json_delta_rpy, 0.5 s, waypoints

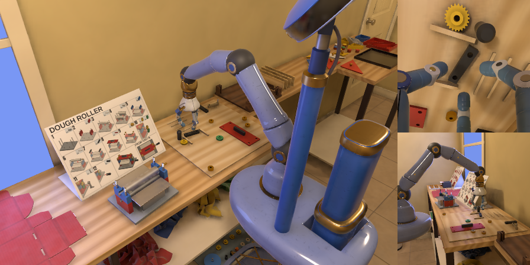R 576 12 71, 0 0 -100, 97 -23 0, 46, tips 0 -31 146, 27 16 147, -27 16 146. Base. Camera -396 796 909, 62 -53 -58, -66 -75 -1

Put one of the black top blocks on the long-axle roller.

{"arm": {"position": {"x": 5.1, "y": -10.7, "z": -4.1}, "rotation": {"roll": 0.3, "pitch": -0.3, "yaw": -0.7}, "thumb": {"thumb_x": 0.0, "thumb_y": 0.6, "thumb_z": -0.7}, "index": {"index_x": 0.1, "index_y": 0.5, "index_z": -0.7}, "middle": {"middle_x": -0.2, "middle_y": 0.2, "middle_z": 0.1}}, "base": {"forward": 0.1, "left": 0.1, "turn_left": 0.0}}
